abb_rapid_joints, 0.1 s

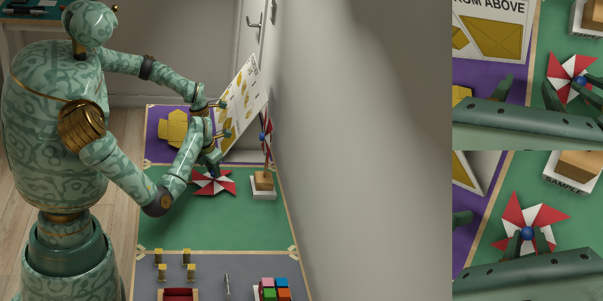R joints 44 8 -45 101 66 -124 67, 509 -26 56, 32 15 -93, 45 -89 1, 27. L joints 72 34 -74 107 85 -100 83, 523 110 84, 31 -11 -94, -28 -96 2, 58. Torso joints 283. Base. Camera 84 -1557 1162, 24 81 -54, 97 -24 8
T_ROB_R: MoveAbsJ [44.3,8.0,-45.3,101.4,66.4,-124.0,67.4], vmax, fine, tool0;
T_ROB_R: g_MoveTo 26.8;
T_ROB_L: MoveAbsJ [72.3,33.5,-74.4,106.5,84.5,-100.2,83.4], vmax, fine, tool0;
T_ROB_L: g_MoveTo 58.1;
Set_torso [282.7];
Set_base [0.0,0.0,0.0];

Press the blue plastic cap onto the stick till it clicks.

T_ROB_R: MoveAbsJ [43.9,8.1,-45.6,101.2,65.6,-123.1,66.9], vmax, fine, tool0;
T_ROB_R: g_MoveTo 14.5;
